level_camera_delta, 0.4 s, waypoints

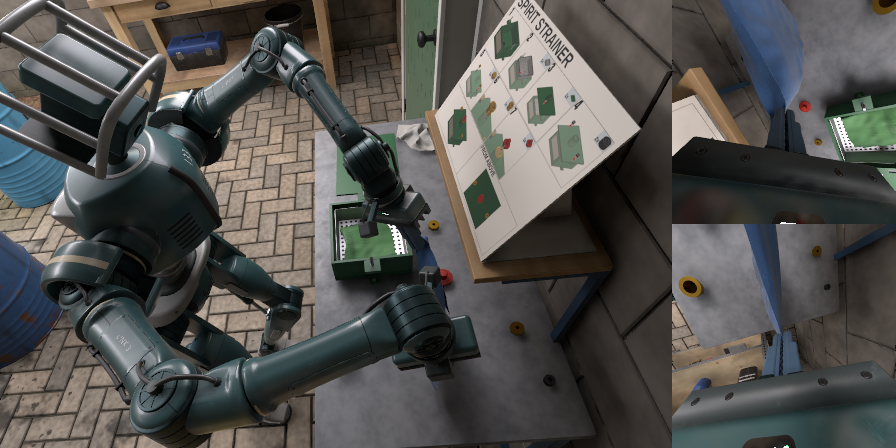R 84 632 229, 24 96 12, 97 -25 4, 2. L 69 635 459, 39 91 -17, -70 41 58, 2. Base. Camera 928, -10 77 63, 99 13 0

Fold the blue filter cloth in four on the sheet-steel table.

R498500500501500501498 L499500501493494506498
